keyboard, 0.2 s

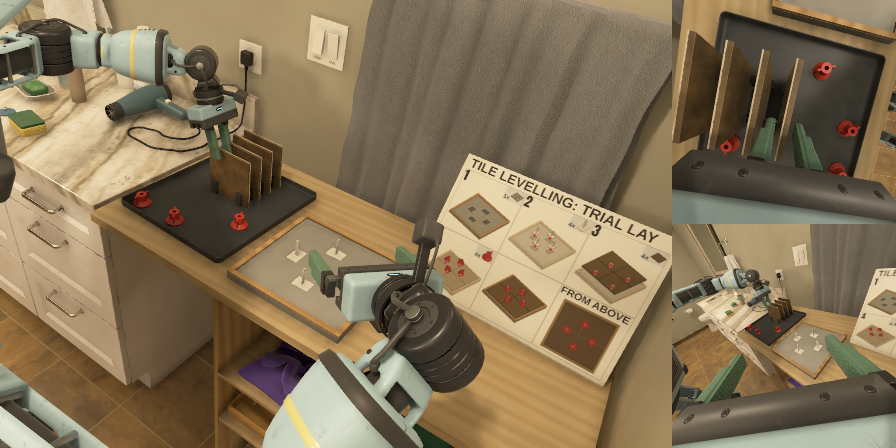R 86 428 521, -27 31 91, 96 4 27, 110. L -195 629 1112, 24 96 -17, -57 0 -82, 25. Base. Camera 752, 8 59 81, 99 -13 0

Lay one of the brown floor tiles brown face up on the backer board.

L> x22
